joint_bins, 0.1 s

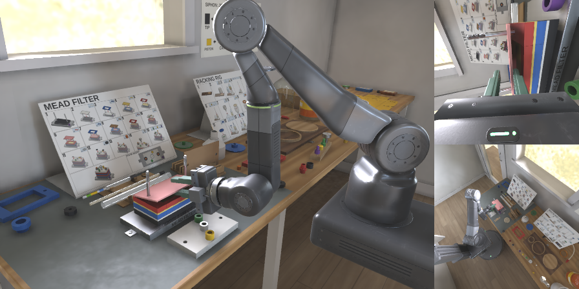R joints -40 63 122 -145 82 94, 489 262 99, 97 7 -21, -21 0 -98, 24. Torso joints 445. Base. Camera -80 817 522, 58 -73 -36, -78 -63 3

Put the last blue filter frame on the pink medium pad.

130 120 129 126 110 125 55 128 128 128 128
